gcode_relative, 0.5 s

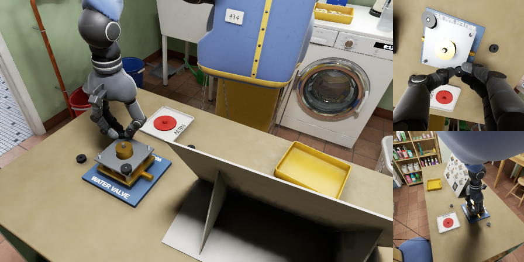R 677 -192 97, -1 0 -100, 9 -100 0, 13, tips 0 -19 176, 15 15 178, -15 17 178. Camera 1090 160 552, -71 -25 -66, -36 93 3

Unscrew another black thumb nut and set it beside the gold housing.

G91 G1 X-1.9 Y-0.6 Z0.4 A0.4 B-0.1 C50.2 S0.4
M100 (thumb) 0.0 1.0 -1.0
